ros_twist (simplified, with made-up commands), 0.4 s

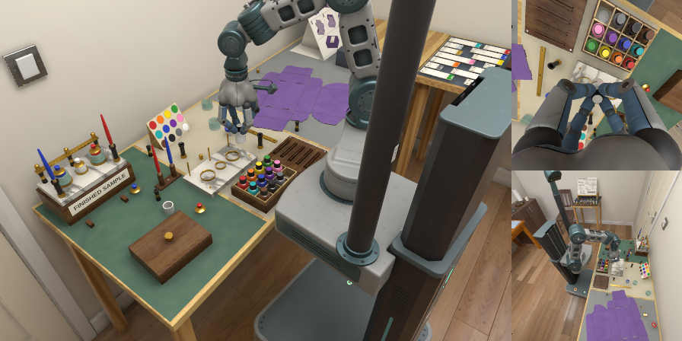R 419 31 937, 1 0 -100, 28 96 0, 15, tips 0 -15 157, 17 0 157, 0 18 157, -17 0 157. Base. Camera -266 662 1595, 53 -53 -67, -73 -68 -3

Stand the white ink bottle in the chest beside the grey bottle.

twist: {linear: {x: -0.221, y: -0.091, z: -0.038}, angular: {x: 0.00, y: 0.01, z: -0.68}}
gripper: {position: 0.001}
thumb: {thumb_x: 0.000, thumb_y: 0.000, thumb_z: 0.000}
index: {index_x: 0.000, index_y: 0.000, index_z: 0.000}
middle: {middle_x: 0.000, middle_y: 0.000, middle_z: 0.000}
ring: {ring_x: 0.000, ring_y: 0.000, ring_z: 0.000}
cmd_vel: {linear: {x: 0.000, y: 0.000}, angular: {z: 0.000}}
